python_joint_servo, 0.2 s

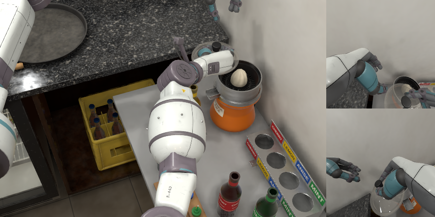R joints 119 -12 -86 74 26 -49 140, 760 547 330, 14 89 -43, 99 -15 1, 10, tips 21 37 153, 23 80 154, 9 55 79. L joints -8 107 47 80 94 -56 46, 800 653 392, 22 -31 -92, -83 -56 -1, 58, tips 21 -19 153, 30 -97 155, 6 -97 155. Torso joints 379. Camera 522 -435 1264, 5 63 -78, 100 -7 0
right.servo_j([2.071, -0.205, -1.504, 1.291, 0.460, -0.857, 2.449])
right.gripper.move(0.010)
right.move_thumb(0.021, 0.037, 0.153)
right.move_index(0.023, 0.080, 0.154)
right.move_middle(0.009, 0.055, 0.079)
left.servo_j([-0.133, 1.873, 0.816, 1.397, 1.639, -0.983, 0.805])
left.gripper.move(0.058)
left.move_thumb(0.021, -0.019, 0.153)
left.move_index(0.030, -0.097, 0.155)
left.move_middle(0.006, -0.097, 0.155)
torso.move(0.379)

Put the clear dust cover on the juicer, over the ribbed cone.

right.servo_j([2.099, -0.181, -1.522, 1.208, 0.532, -0.760, 2.398])
right.gripper.move(0.000)
right.move_thumb(0.024, 0.059, 0.146)
right.move_index(0.026, 0.058, 0.147)
left.servo_j([-0.137, 1.874, 0.814, 1.396, 1.640, -0.980, 0.804])
torso.move(0.381)
